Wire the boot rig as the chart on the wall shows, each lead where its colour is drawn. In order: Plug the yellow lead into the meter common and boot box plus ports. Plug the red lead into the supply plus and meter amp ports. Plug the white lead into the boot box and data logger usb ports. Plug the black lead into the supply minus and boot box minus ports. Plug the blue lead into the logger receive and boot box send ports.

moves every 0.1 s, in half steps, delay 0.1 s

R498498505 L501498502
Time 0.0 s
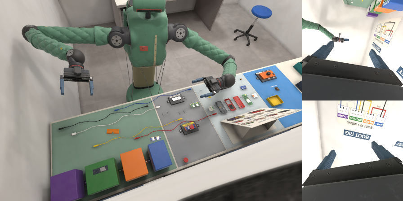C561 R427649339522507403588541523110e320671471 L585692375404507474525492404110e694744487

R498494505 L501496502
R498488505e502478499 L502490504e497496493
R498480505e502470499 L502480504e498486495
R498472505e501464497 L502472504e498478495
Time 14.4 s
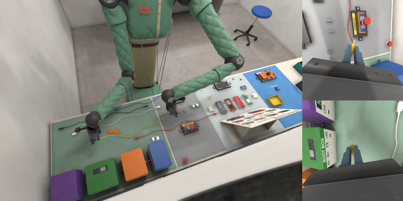C561 R419750309481590461446523581010e472739444 L560746354540588474489476404010e651676420

R506420519496472491500 L401434481493530499500e448442425
R505424520496472491500 L402436483495528498500e444458435
R505424522496472491500 L403438485496528500500
R506422524497472493500 L402436483494528501500
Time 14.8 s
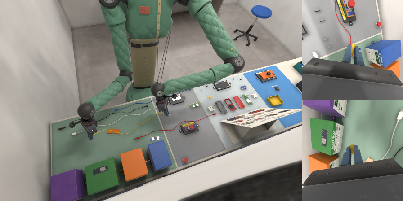C561 R420734313495589455433530568010e468740443 L539733350533586462469472409010e640666407

R509424524498472495500 L400436482493530499500
R510436526498472496500 L399444485495528498500
R509446529497472499500 L399448485497528497500
R507456530496472502500 L394458484498526496500
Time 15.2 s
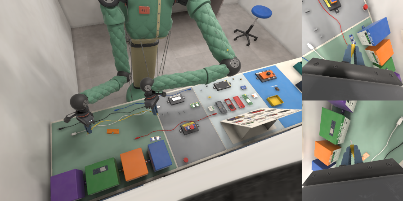C561 R422720318506589454421532552010e463739441 L518721346525584452450469419010e626660396

R508466532497472503500 L391468483499524494500
R508476532498472505500 L390476484499524494500e403488461
R508484527499472507500 L390478484501524493500e401490466
R511500515498472510500 L390482484500524491500e396488468
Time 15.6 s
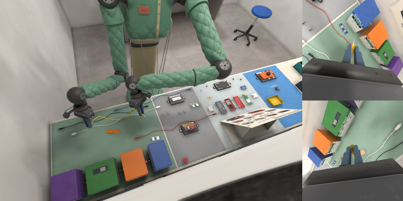C561 R423715324512588454411530534010e457741443 L494716342521583449435472429010e606656388

R513518500498472510500 L390482484500522491500
R514542483498474510500 L394482484501522493500
R515558471499474512500 L396486484503524492500
R515568465499476512500 L415506477505522491500
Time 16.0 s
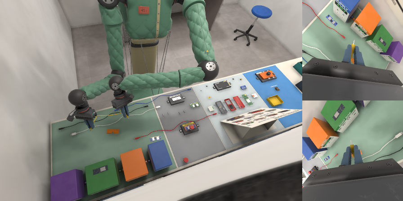C561 R426723321514589456404523515010e450742447 L471714338518583447423478440010e585651382

R513566466497478512500 L444518477504518494500
R511538480497486508500 L476512487
R506510495 Le493512503
hold
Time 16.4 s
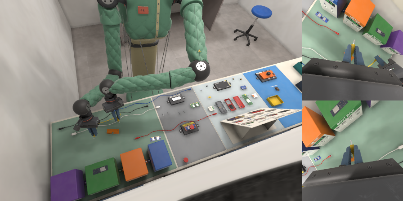C561 R427733316514589457402517505010e447743449 L463716334516583447418482446010e578651381

R504494505500500500500
L502496504500500500500
hold
L501498502
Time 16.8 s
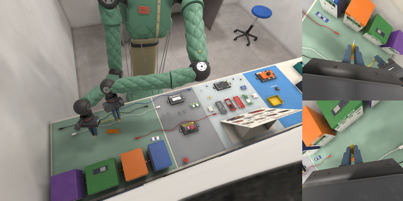C561 R427733316514589457402517505010e447743449 L463716335516583447418482446010e578651382

R500496500 L503498503
R503494501
hold
hold
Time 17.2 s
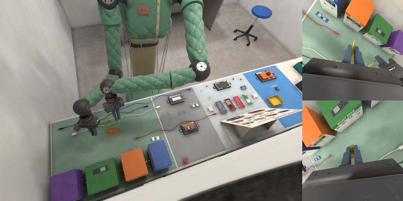C561 R427733316514589457402517505010e447743449 L464717335516583447418482446010e578651382

hold
R502502499499496503500 L504508498502504499500
R502510495500492504500 L507522490505508498500
R503522488499486507500 L511544480508514494500
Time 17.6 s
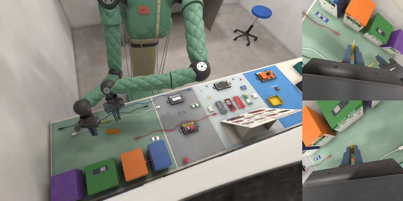C561 R428734315514589457401516502010e445743449 L464719334516584448416483448010e579652382

R504534480498482510500 L515562469512518492500
R506546475499476512500 L515582460516522491500
R509552472499474512500e474494486 L512590455516522493500e481538511
R511562466497476512500e479494483 L508596450513520494500
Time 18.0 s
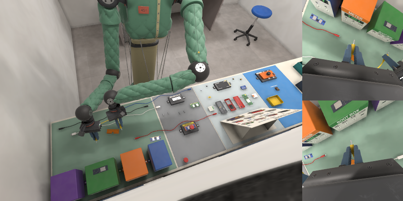C561 R428744310513590459401508486010e440742448 L467736325514588455409494460010e577656383

R517566464497480512500e485492481 L503594448509516496500
R518568463498484510500e491490476 L498590448507512497500
R519570460499486507500 L498590446505510498500
R520564458 L501582445504508498500
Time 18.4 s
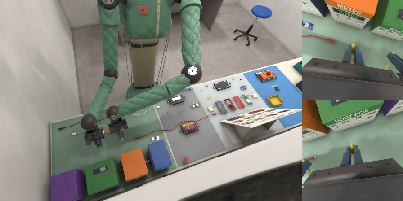C561 R432759301512591460404501473010e438741446 L466756313513591460405499469010e568664386

R518550457499496503500 L506566447
R516536462 L512550453500502500500
R512520468498498501500 L511530462
R509506481 L511512475
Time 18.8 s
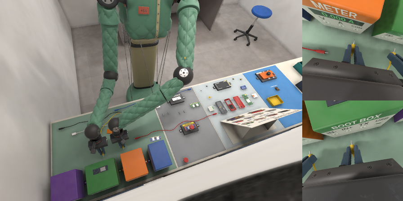C561 R435769292512591460404500471010e439739440 L468768302512591460404500471010e560669388

R505498491 L506502489
R504494498
hold
hold
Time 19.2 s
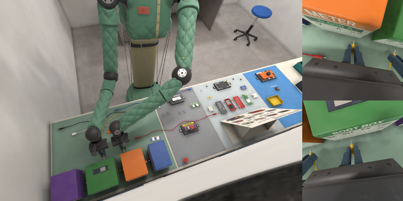C561 R435769291512590459404500471010e439739439 L468769301512591460404500471010e559670389

hold
R503496497 L505496498
R504496489 L507496492497502499500
R507496486 L509494487
R506496484500502500500 L509494487
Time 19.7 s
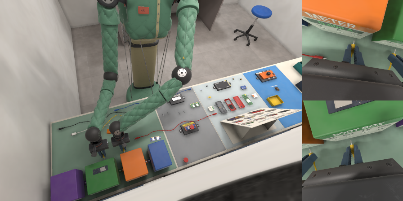C561 R436769289512590459404500471010e439738437 L469769299512590459404500472010e559669388

R508496483 L509494485
R507496481 L509496485
R507494481 L507496481
R508494479 L508496479
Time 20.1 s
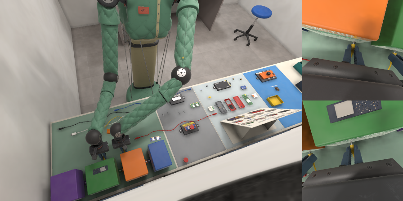C561 R437769285512591460404500471010e440736433 L470769296512590459404500472010e557669388

R508496479 L508496479
R508496479 L508496479
hold
R504496485496500500500
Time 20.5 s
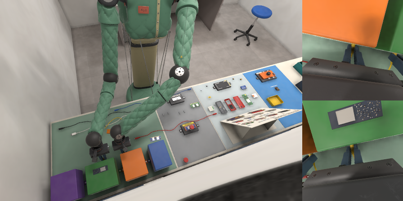C561 R437769284512591461404500471010e440734430 L471769294513591461404501471010e555669389

hold
hold
R502496495 L503496497
R500496504 L501496506
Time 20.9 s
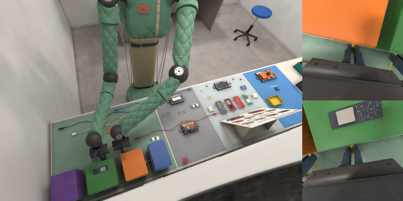C561 R437769284512592462404501471010e440734430 L471769294513591461404501471010e555669389

R499496507 L500496509
hold
hold
R502496504500500500517 L502496505500500500517
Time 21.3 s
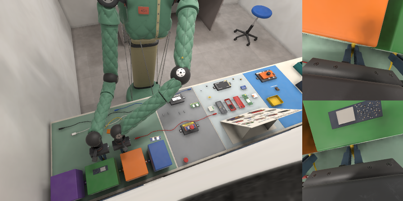C561 R437769284512591460404500471010e440735432 L471769294512590459404500472010e558669388

R502496504500500500500
hold
hold
hold
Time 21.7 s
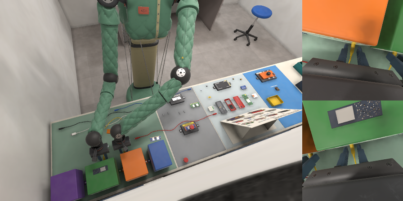C561 R437769284512591460404500471027e440735432 L471769294512590459404500472027e558669388

hold
hold
hold
R502496504
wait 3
R502490504 L501488506
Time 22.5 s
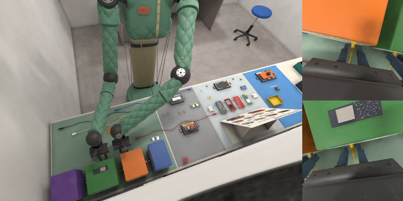C561 R437769284512591460404500471027e440736433 L471769294512590459404500472027e557669388

R501484506 L502480510
R503474512500502500500 L516470517499496503500
R505468515499504498500 L535464524499492503500
R515464518501510497500e521498493 L560460530498486505500e568498495
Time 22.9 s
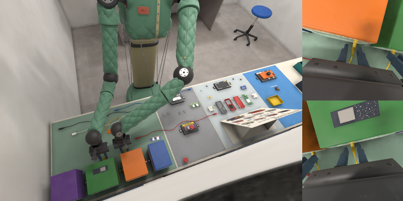C561 R438765286512591459404501472027e440736434 L474764297513590459405499469027e565666387

R522464519502514495500e532498492 L580464536497482508500
R532468518503520492500 L600472540498478510500
R535472519502522490500 L606476540498476510495
R536478521500524491500 L607484542497474508500
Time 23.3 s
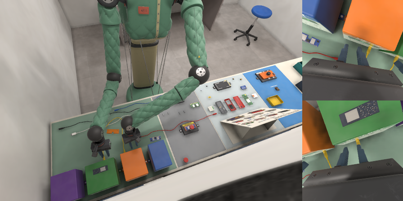C561 R443759289512591459401506485027e448737435 L492758305513590459411492455022e589665387

R534482522501526493495 L608488545498474505500
R534490522501526493500 L605494547498474505500
R532494523500526496500 L606496549497474503500
R534498526500526496500 L608500550497474503500
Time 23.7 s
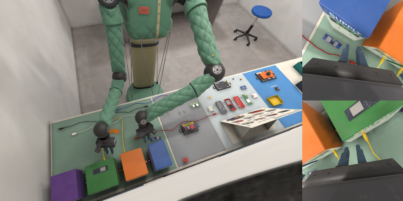C561 R451757294508590458401512507022e458739440 L518757316518590460423487438022e611664392

R537496527498526496500 L608498550497474503500e584514539
R535498528498526496500 L610500549497474503500
R534496526498524496500 L606500550497474503500
R534498526500526496500 L607500548497474503500
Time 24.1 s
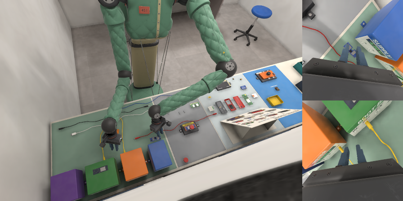C561 R458757299503590456404515523022e468740445 L538757324522589461435484426022e631666401

R534498526500526496500 L608498550499474503500
R534500526500526496500e530502513 L606498550499474503500
R530498528500526496500e504506514 L604498549497474503500
R528498527499526494500e493506514 L604500549497474503500
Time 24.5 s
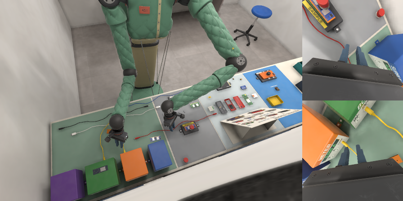C561 R466757305497590456412518543022e475742451 L564757336527590465452480414022e649665413

R529500526499526494500e491506513 L603498548497474503500
R530500528498526496500e490506511 L606500549497474503500
R530498528498526496500e489504509 L604500549497474503500
R532500527499526494500e490502507 L602498550497474503500
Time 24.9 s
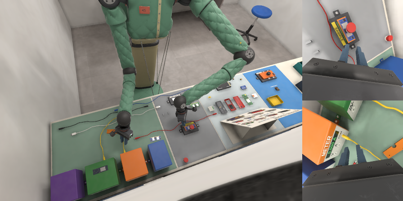C561 R472757310492589456421521557022e473744456 L584758345530590468468478408022e666664428

R531500525499524494500e495502502 L601498548497474503500
R529500526499526494500e511500506 L606498549497474503500
R530498528500526496500e513500505 L604498549497474503500
R532498527500526496500e502500504 L604500549498474501500
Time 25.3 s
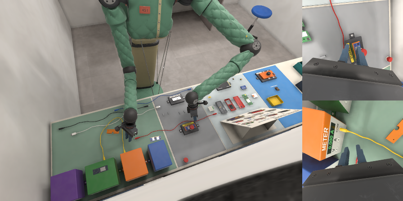C561 R479757315488590458434524571022e474744460 L605758354533590472486475404022e679661443

R530502528500526496500e491502500 L604502549498474501500
R529506526500526496500e489502500 L598506546498474501500
R530512528498526496500e488502499 L598512547498474501500
R528516527499526498500e493500499 L591516545500476500500
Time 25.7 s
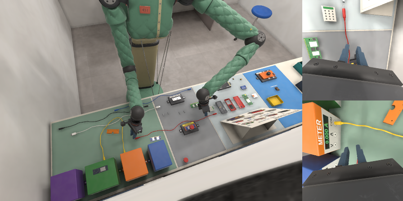C561 R486759321482590460449526582022e471745462 L627760364537590477505474404022e688657457

R526522528500526500500e509498500 L591518545502476499500
R527522525500522500500e507498497 L583520542502478499500
R523520521500518500500e496500491 L569516535500482500500
R514514516500514500500e497498488 L548510524500488500500
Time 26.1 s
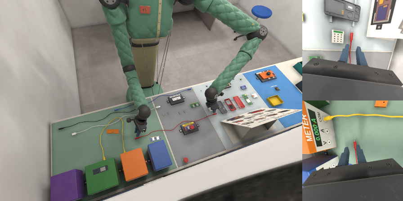C561 R492764326475590464463526589022e471746464 L645764372540590484520474405022e693655467

R507508510500510500500e507496490 L529504515500492500500
L509500509
R499498503
hold
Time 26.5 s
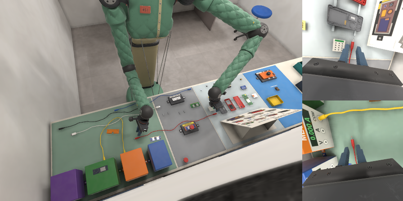C561 R493765327474590465467526591022e471746464 L649766375540590485524474406022e694654470

L498496501
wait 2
R496498502 L496496502
R494498501 L496496500
hold
L496496502
